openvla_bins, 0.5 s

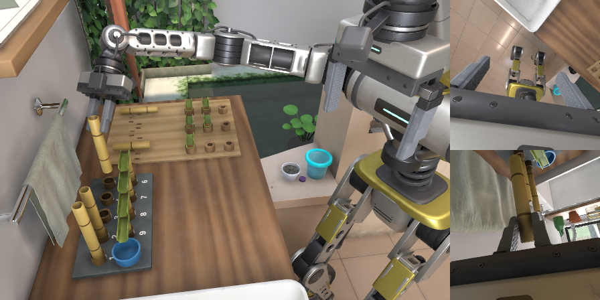R -291 -53 816, -14 98 -13, 98 12 -18, 22. L 180 -34 457, 1 77 64, -53 -53 66, 110. Base. Camera 748, -2 -77 -64

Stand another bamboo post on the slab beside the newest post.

112 203 144 132 165 157 24 128 128 128 128 128 128 255 128 128 128
